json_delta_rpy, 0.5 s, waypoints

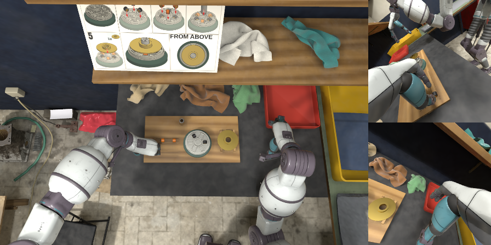R 639 11 169, 0 0 -100, 100 0 0, 119, tips 21 -14 152, 30 130 154, 6 130 155. L 505 498 66, 0 0 -100, -15 99 0, 12, tips 21 -35 153, 23 -81 155, 9 -54 93. Base. Camera 369 321 1209, 25 5 -97, 19 -98 0

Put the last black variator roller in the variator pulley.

{"right": {"position": {"x": -0.1, "y": -0.4, "z": 0.2}}, "left": {"position": {"x": -0.1, "y": -0.5, "z": -29.3}, "rotation": {"roll": 0.1, "pitch": -0.1, "yaw": 0.6}, "thumb": {"thumb_x": -0.1, "thumb_y": 0.1, "thumb_z": 0.0}, "index": {"index_x": -0.2, "index_y": -0.3, "index_z": 0.0}, "middle": {"middle_x": 0.0, "middle_y": 0.0, "middle_z": -0.7}}, "base": {"forward": -0.1, "left": 0.1, "turn_left": 0.0}}
